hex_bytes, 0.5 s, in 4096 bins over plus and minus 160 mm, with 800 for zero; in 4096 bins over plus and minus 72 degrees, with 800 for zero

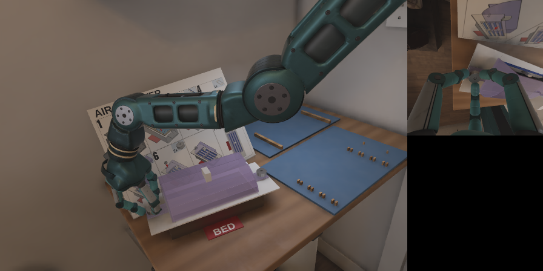R -181 453 494, 21 98 4, 96 -21 20, 23, tips 0 -22 152, 16 9 151, -16 10 150. Base. Camera 525, -6 49 87, 99 12 0

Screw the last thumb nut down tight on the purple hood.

800800800800800800CB08008157FE7E87FE7F680C7FC802800800800
